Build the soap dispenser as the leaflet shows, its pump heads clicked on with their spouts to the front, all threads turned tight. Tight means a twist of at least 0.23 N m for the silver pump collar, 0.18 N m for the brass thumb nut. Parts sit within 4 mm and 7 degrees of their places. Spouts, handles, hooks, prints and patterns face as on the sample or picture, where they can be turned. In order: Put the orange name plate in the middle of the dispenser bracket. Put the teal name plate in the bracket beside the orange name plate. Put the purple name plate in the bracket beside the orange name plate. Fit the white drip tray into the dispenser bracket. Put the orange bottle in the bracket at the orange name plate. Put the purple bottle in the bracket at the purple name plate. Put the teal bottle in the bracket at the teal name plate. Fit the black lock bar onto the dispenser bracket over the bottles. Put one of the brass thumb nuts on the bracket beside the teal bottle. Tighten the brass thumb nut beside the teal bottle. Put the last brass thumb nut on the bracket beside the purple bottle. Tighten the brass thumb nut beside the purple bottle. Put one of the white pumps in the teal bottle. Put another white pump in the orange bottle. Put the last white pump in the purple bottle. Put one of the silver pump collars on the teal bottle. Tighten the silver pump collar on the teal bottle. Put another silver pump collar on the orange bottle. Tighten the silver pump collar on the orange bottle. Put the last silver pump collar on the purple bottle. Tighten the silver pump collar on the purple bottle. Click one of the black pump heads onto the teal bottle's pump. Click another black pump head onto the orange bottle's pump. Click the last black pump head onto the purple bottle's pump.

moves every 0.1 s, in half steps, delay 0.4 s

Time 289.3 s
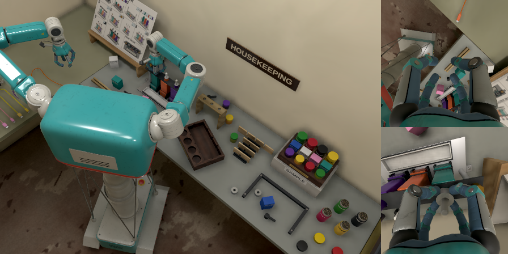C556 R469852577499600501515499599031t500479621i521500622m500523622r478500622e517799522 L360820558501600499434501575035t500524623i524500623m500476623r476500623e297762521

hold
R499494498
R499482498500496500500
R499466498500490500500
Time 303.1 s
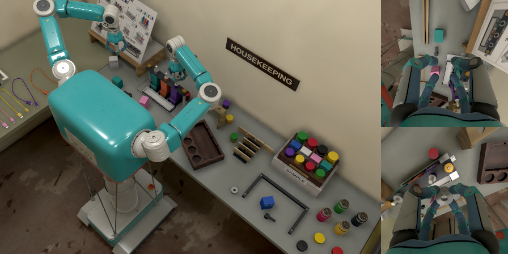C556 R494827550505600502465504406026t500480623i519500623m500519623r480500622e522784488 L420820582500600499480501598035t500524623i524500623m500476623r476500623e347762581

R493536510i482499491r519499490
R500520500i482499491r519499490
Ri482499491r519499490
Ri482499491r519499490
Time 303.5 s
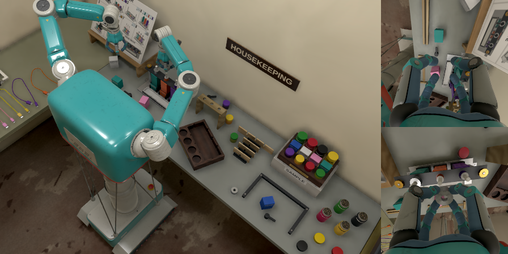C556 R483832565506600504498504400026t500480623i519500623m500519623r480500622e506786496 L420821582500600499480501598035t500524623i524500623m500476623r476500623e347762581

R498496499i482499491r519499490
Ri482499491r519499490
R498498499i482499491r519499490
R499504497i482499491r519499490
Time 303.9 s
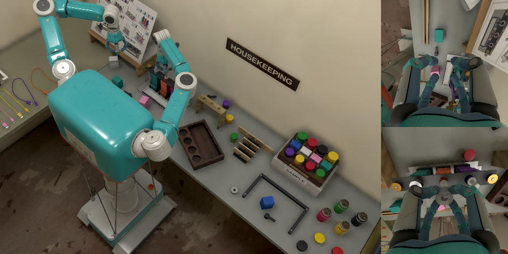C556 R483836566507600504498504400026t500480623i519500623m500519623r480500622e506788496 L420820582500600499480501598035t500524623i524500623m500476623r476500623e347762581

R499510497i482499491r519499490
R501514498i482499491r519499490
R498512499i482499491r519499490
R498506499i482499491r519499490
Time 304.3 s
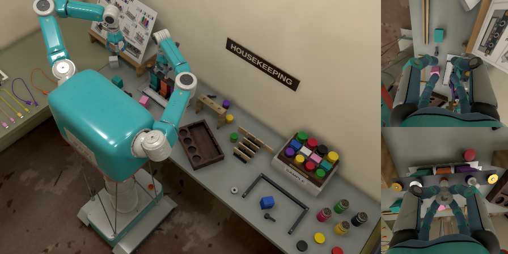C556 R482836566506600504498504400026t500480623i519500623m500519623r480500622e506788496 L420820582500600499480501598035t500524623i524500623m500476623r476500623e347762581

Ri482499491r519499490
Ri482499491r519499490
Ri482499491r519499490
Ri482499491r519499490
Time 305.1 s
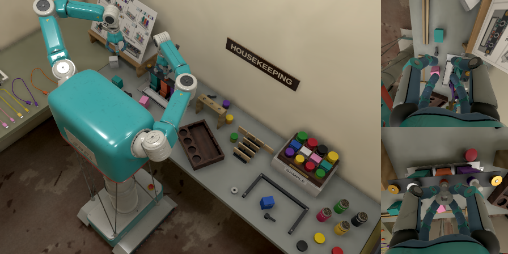C556 R482839566506600504498504400026t500480623i519500623m500519623r480500622e506790496 L420820582500600499480501598035t500524623i524500623m500476623r476500623e347762581

R498508499i482498491r519498490
R498508499i482498491r519498490
R501508498i482498491r519498490
R499508497i482498491r519498490
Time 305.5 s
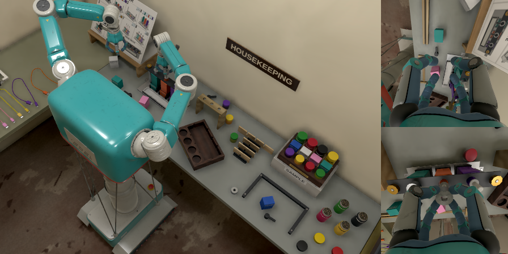C556 R483840565507600504498504400026t500480623i519500623m500519623r480500622e505790496 L420820582500600499480501598035t500524623i524500623m500476623r476500623e347762581

R498508499i482498491r519498490
R498508499i482498491r519498490
R499508497i482498491r519498490
R499508497i482498491m499481491r519498490
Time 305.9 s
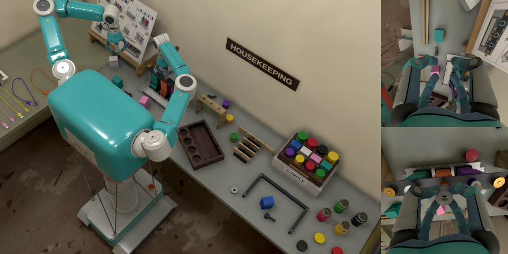C556 R483843565508600504498504400026t500480623i519500623m500519623r480500622e506792496 L420820582500600499480501598035t500524623i524500623m500476623r476500623e347762581

R500508500i482498491m499481491r519498490
R498508499i482498491m499481491r519498490
R498508499i482498491m499481491r519498490
R501508498i482498491m499481491r519498490
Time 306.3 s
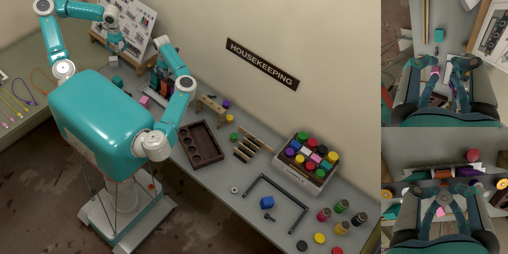C556 R483846565508600504498504400026t500480623i519500623m500519623r480500622e506793496 L420820582500600499480501598035t500524623i524500623m500476623r476500623e347762581

R501508498i482498491m499481491r519498490
R498508499i482498491m499481491r519498490
R498508499i482498491m499481491r519498490
R499512497i482498491m499481491r518498491
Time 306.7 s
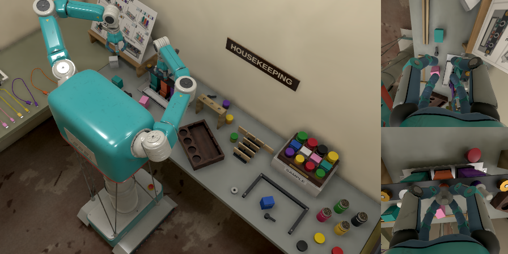C556 R483848566508600504498504400026t500480623i519500623m500519623r480500622e505794496 L420820582500600499480501598035t500524623i524500623m500476623r476500623e347762581

R499516497i481498491m499481491r518498491
R498496499i481498491m499481491r517498491
Ri481498491m499482492r517498492
Ri481498490r518498491
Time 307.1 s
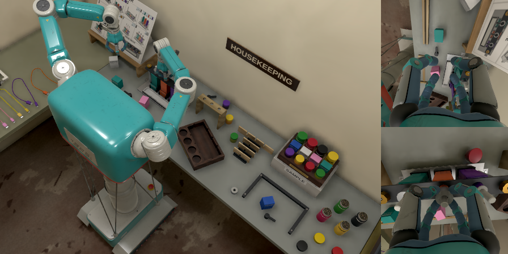C556 R483849566508600504498504400026t500480623i520500623m500519623r481500622e506795496 L420820582500600499480501598035t500524623i524500623m500476623r476500623e347762581

Ri481498491r518498491
Ri481498491m500481491r518498491
Ri481498491r518498491
R501498498t500510496i487498494m500487494r512498494
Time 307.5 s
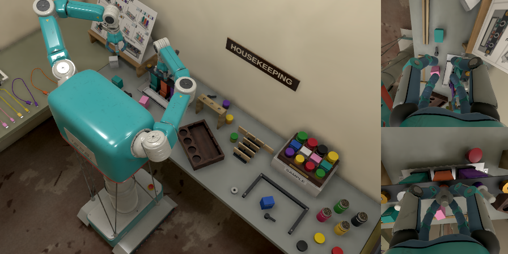C556 R483849566507600504498504400026t500480623i520500623m500519623r480500622e505795496 L420821582500600499480501598035t500524623i524500623m500476623r476500623e347762581

R501504498i487498494r512498494
R498508499i487498494r513498494
R498508499i487498494r513498494
R499510497t500511495i485498493m500484493r515498493
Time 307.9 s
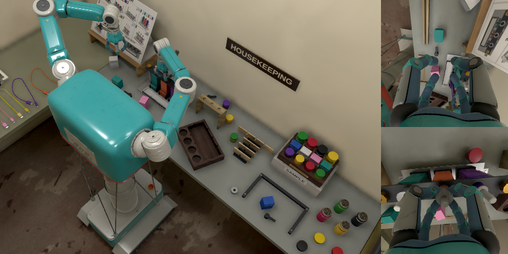C556 R483849566508600504498504400026t500480623i520500623m500519623r480500622e505795496 L420820582500600499480501598035t500524623i524500623m500476623r476500623e347762581

R501512498t500512494i483498492m500482492r517498492
R500510500t500514493i481498491m500481491r518498491
R500498500500500500500i482498491r518498491
Rt500513494i482498491r518498491
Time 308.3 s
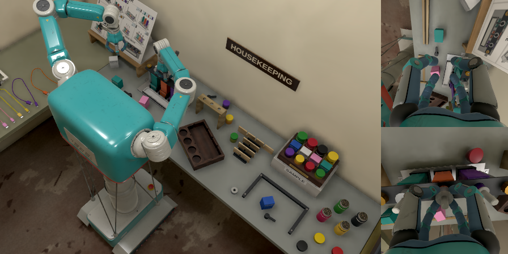C556 R483850565508600504498504400026t500480623i520500623m500519623r480500622e505796496 L420820582500600499480501598035t500524623i524500623m500476623r476500623e347762581

Ri482498491r518498491
Ri482498491r518498491
Ri482498491r518498491
Ri482498491r518498491
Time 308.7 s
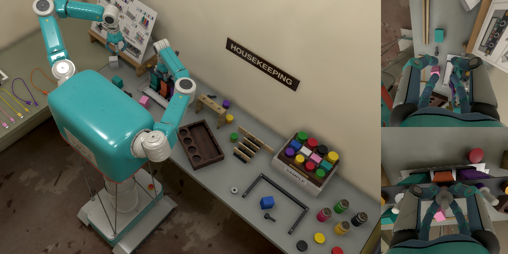C556 R483850566508600504498504400026t500480622i519500623m500519623r480500621e505796496 L420821582500600499480501598035t500524623i524500623m500476623r476500623e347762581

Rt500509496i487498494m500486494r513498494
Rt500503499i496500499m500496499r504500499
Rt500499500i501500500m500501500r499500500
Rt500498500i502500500m500502500r498500500
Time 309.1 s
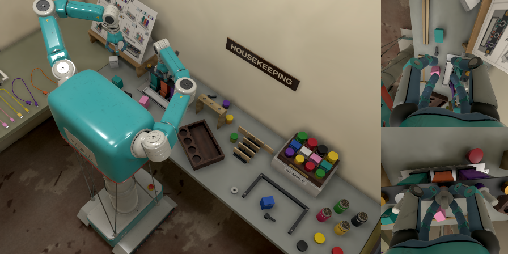C556 R483850566508600504498504400026t500480622i519500623m500519623r480500621e505796496 L420820582500600499480501598035t500524623i524500623m500476623r476500623e347762581

Rt500497500i503500500m500503500r497500500
Rt500496500i505500500m500505500r496500500
Rt500493500i507500500m500508500r492500501
Rt500495500r494500501
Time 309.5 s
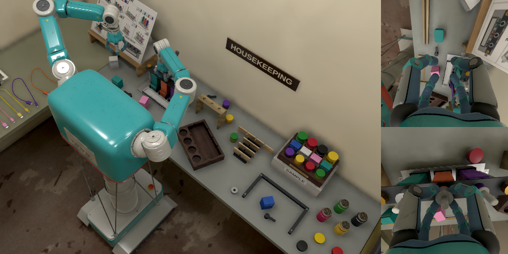C556 R483850566508600504498504400029t500478623i521500623m500521623r478500622e505796496 L420820582500600499480501598035t500524623i524500623m500476623r476500623e347762581

Rm500504500r497500501
hold
R499496497499500502500t500499500
R499496497494500508500r499500500
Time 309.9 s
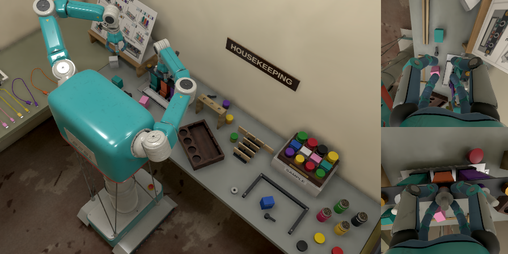C556 R483851566508600504498504400040t500473623i526500623m500526623r473500622e505796496 L420820582500600499480501598035t500524623i524500623m500476623r476500623e347762581

R500498500492500514500
R500498500495500511500
hold
hold
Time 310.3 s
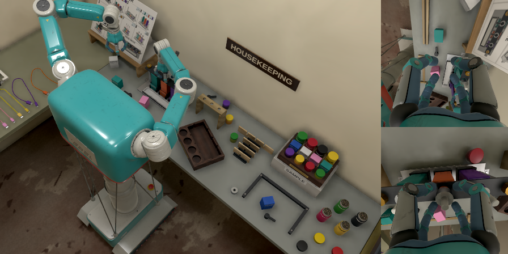C556 R483851565506600503498503400044t500471623i529500623m500529623r472500623e505796496 L420820582500600499480501598035t500524623i524500623m500476623r476500623e347762581

Rt500504500i495500500m500495500r505500500
Rt500510500r510500500
Rm500495500r507500500
Rt500504500i495500500m500495500r505500500
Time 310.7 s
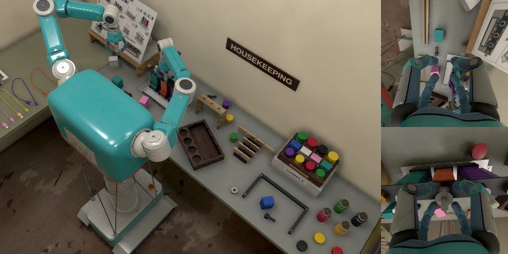C556 R483851565500600500498500400045t500471623i529500623m500529623r471500623e505797496 L420820582500600499480501598035t500524623i524500623m500476623r476500623e347762581

Rt500503500i495500500m500495500r504500500
Rt500499500i495500500m500495500
Rt500505498i494500497m500493497r507500497
Rt500509496i490500495m500489494r512500494
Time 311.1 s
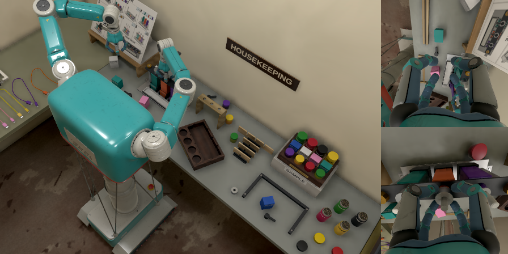C556 R483851565500600500498500400031t500479623i524500623m500524623r478500623e505797496 L420820582500600499480501598035t500524623i524500623m500476623r476500623e347762581

Rt500510495i488500494m500488493r514500493
Rt500510496m500488494
Rm500487495
Ri488500495r514500494
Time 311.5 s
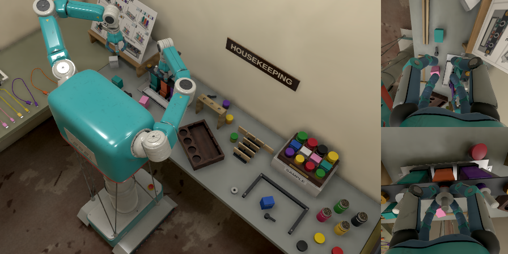C556 R483851566500600500498500400027t500480623i521500622m500521623r480500623e505797496 L420821582500600499480501598035t500524623i524500623m500476623r476500623e347762581

Ri487500494m500487494
Rt500510495m500486493r514500493
Rr515500493
Rt500511495i486500494
Ri486500493m500485493
Rr516500492
hold
R499494497
hold
R499496497500526500500t500514492i481500490m500481490r520500489
R499496497500570500500t500515492m500480489r521500488
R499498497500596500500i480499490m500479489r522499488
R500498500500604500500t500516491i478499488m500477487r523499486
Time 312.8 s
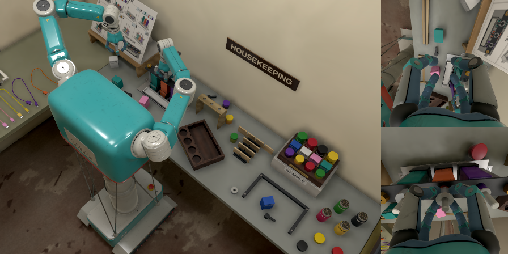C556 R483851566500600500498500400026t500481622i520500622m500520622r481500622e505797496 L420821582500600499480501598035t500524623i524500623m500476623r476500623e347762581

R500498500500604500500t500518491i477499487m500476487r525499486
R498498499500606500500t500518490m500476486e497502503
R499498497500606500500i476499486m500475486r525499485
R499496497500606500500
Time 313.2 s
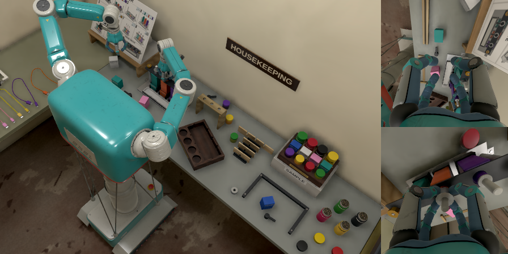C556 R483851565500600500447500415025t500481622i520500622m500520622r481500622e505798496 L420821582500600499480501598035t500524623i524500623m500476623r476500623e347762581

R501496498500604500500i477499487
R498498499500604500500
R498498499500606500500e500498500
R501496498498606499500
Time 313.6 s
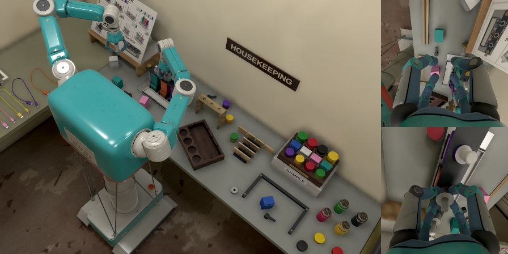C556 R483851565500600500401500489025t500482622i519500622m500520622r481500622e505799496 L420820582500600499480501598035t500524623i524500623m500476623r476500623e347762581

R501496498500604500500
R498498499501604498500
R501496498501606498500m500476487r524499486
R501496498500606500500
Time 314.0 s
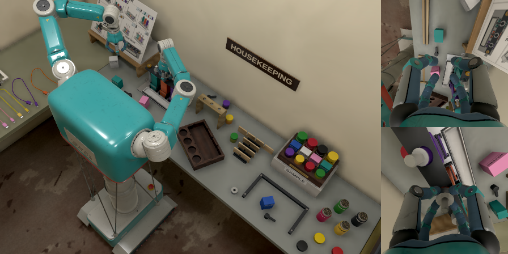C556 R483851565500600500423500564025t500482622i520500622m500520622r481500622e504799496 L420821582500600499480501598035t500524623i524500623m500476623r476500623e347762581

R501496498500604500500
R499496497500606500500
R499496497500606500500i476499487m500476486r525499485e501504498
R501496498501604498500
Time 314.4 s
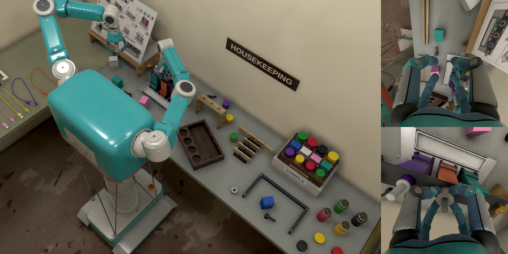C556 R483851565500600500482500598025t500482622i520500622m500520622r481500622e504801496 L420821582500600499480501598035t500524623i524500623m500476623r476500623e347762581

R501496498501604498500
R501496498500604500500
R501496498500604500500
R501496498501606498500e501504498
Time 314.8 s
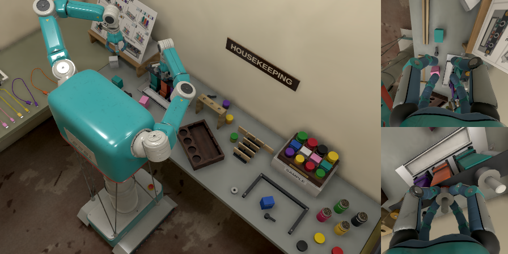C556 R483851565500600500566500575025t500482622i520500622m500520622r481500622e503802496 L420820582500600499480501598035t500524623i524500623m500476623r476500623e347762581

R499496497501606498500
R501494498500604500500i478499487m500477487r524499486
R501494498500606500500t500509496i489500495m500488495r512500495
R499494497501606498500t500499500i500500501m500500501r501500500
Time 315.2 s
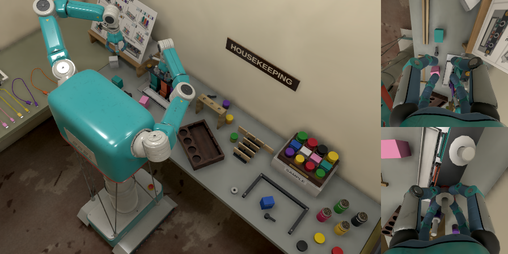C556 R483852565500600500600500505025t500482622i520500622m500520622r481500622e503804496 L420821582500600499480501598035t500524623i524500623m500476623r476500623e347762581

R499494497501580498500t500498500i502500500m500502500r499500500
R499494497500538500500t500498500i502500500m500503500r497500500
R499496497500482500500t500497499i503500499m500503499r497500499e504492500
R500496500500430500500t500494500i506500500m500506500r493500500
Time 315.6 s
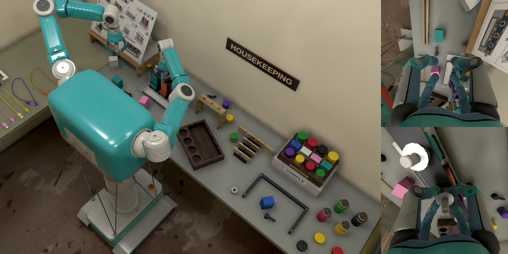C556 R483852565500600500580500440026t500481622i520500622m500520622r481500622e502806496 L420821582500600499480501598035t500524623i524500623m500476623r476500623e347762581

R500496500500400500500t500494500
R498498499500394500500t500495501i505500501m500505501
R498498499500394500500
R499498497500392500500r498500500
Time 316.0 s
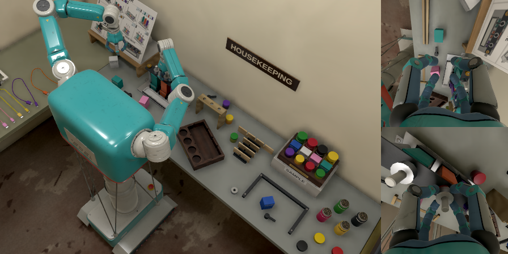C556 R483851565500600500573500432033t500477622i523500622m500523622r477500622e502805496 L420820582500600499480501598035t500524623i524500623m500476623r476500623e347762581

R499498497500392500500
R498496499500394500500
R498496499500394500500e506486501
R501498498500394500500
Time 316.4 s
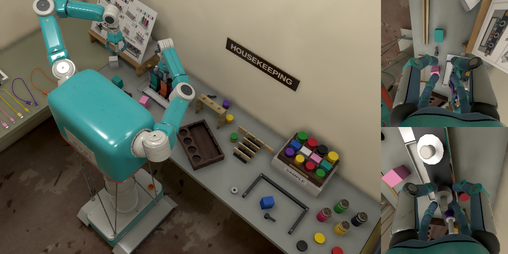C556 R483851565500600500600500506043t500472623i528500623m500528623r472500623e503804496 L420821582500600499480501598035t500524623i524500623m500476623r476500623e347762581

R501498498500392500500
R498496499498392499500
R498496499498392499500
R498498499500394500500
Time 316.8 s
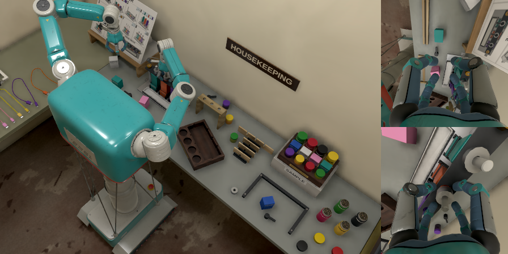C556 R483851565500600501564499577044t500471623i529500623m500529623r471500623e504802496 L420821582500600499480501598035t500524623i524500623m500476623r476500623e347762581

R499498497500394500500
R499496497500392500500t500501500i499500500m500499500
R498496499500392500500t500505500i495500500m500495500r509500500e501490503
R498498499500394500500r510500500
